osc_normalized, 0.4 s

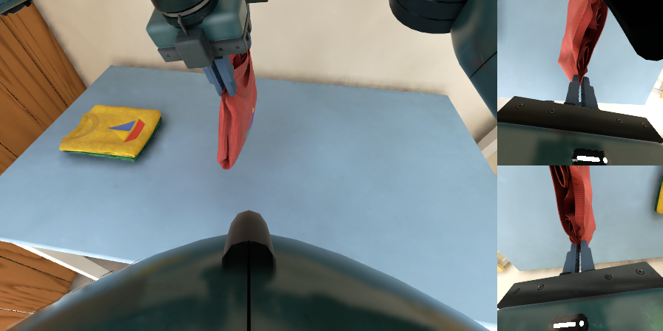R 572 11 1076, 6 -13 -99, 18 98 -11, 5. L 427 35 1074, 21 -23 -95, -17 -97 20, 6. Base. Head 0 52. Camera 105 0 1286, 62 0 -79, 0 -100 0

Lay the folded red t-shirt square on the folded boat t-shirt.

[0.000, 0.000, 0.000, 0.000, 0.000, 0.000, 1.00, 0.000, 0.000, 0.000, 0.000, 0.000, 0.000, 0.90, 0.086, 0.425, -0.003, 0.000, 0.000]
